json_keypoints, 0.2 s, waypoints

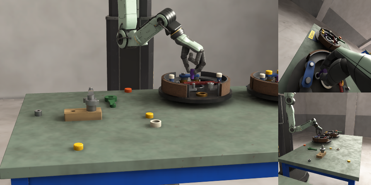R 342 316 939, 0 -1 -100, 13 99 -1, 11, tips 20 41 148, 31 70 150, 7 72 150, -14 52 68. Base. Camera 2291 193 1349, -96 -6 -26, -6 100 0
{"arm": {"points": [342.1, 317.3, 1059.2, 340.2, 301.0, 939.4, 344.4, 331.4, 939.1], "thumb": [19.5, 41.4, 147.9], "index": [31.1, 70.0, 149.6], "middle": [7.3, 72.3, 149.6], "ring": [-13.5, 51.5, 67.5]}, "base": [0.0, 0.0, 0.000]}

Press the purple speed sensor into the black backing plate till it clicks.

{"arm": {"points": [342.3, 316.6, 1055.2, 340.9, 306.3, 935.2, 343.6, 326.5, 935.2], "thumb": [22.8, 71.6, 135.3], "index": [28.1, 55.1, 143.6], "middle": [6.9, 57.3, 142.6], "ring": [-13.5, 50.7, 68.1]}}
